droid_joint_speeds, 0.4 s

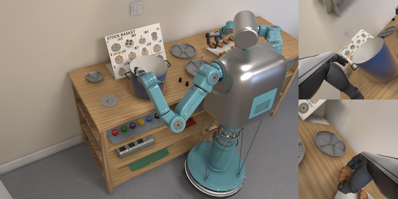R joints 82 55 -82 102 56 -57 41, 571 -251 932, 0 0 -100, 98 22 0, 47, tips 15 11 124, 21 73 125, 4 73 125. L joints -13 44 81 122 90 -97 -18, 293 520 1092, 34 -6 -94, -92 16 -34, 96, tips 15 12 123, 21 -106 124, 4 -106 125. Torso joints 297. Base. Camera -748 1096 2128, 61 -37 -70, -50 -87 3

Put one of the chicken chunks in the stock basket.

[0.06, -0.22, -0.01, 0.42, 0.17, -0.06, -0.31, 0.66, 0.000, 0.000, 0.000, 0.000, 0.000, 0.000, 0.000, 0.000, 0.000, 0.00, 0.00, 0.00, 0.00, 0.00, 0.00, 0.00, 0.00, 0.000, 0.000, 0.000, 0.000, 0.000, 0.000, 0.000, 0.000, 0.000, -0.001, 0.000, 0.000, 0.000]
